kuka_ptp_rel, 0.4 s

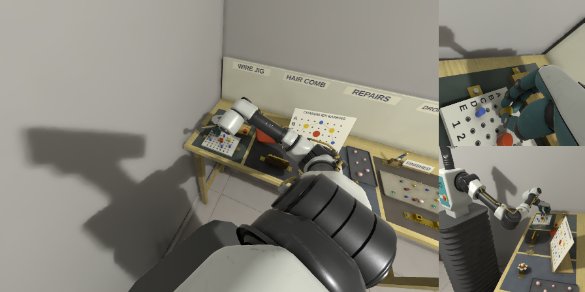R joints 6 56 108 -152 69 -136, 473 -396 892, 13 -6 -99, 89 -44 14, 5, tips 15 37 124, 25 57 125, 6 58 125, -10 43 56, -22 42 51. Torso joints 340. Base. Head -40 49. Camera 70 -56 1436, 47 -42 -77, -64 -76 2

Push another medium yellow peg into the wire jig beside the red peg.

PTP_REL {A1 -0.33, A2 -0.79, A3 -0.46, A4 -0.72, A5 -0.58, A6 -0.31}
GRIP(0.0)
